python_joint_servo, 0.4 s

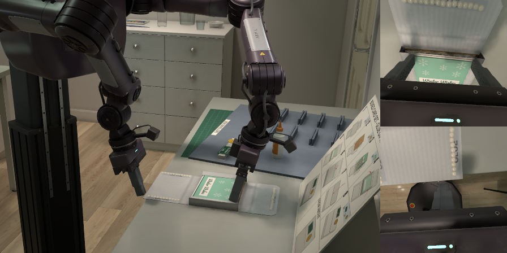R joints 92 -4 -133 117 -49 -34 -3, 284 16 3, 27 14 -95, 46 -89 0, 0. L joints 86 30 -115 78 -66 16 -13, 482 162 30, -21 -12 -97, 47 -88 1, 110. Torso joints 781. Base. Camera 1105 -743 600, -61 71 -36, 75 66 2
right.servo_j([1.601, -0.076, -2.323, 2.047, -0.850, -0.596, -0.058])
right.gripper.move(0.000)
left.servo_j([1.508, 0.517, -2.006, 1.355, -1.152, 0.283, -0.233])
left.gripper.move(0.110)
torso.move(0.781)
base.move(0.000, 0.000, 0.000)

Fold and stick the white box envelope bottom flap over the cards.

right.servo_j([1.614, -0.068, -2.317, 2.043, -0.837, -0.601, -0.074])
left.servo_j([1.498, 0.511, -2.014, 1.342, -1.148, 0.281, -0.238])
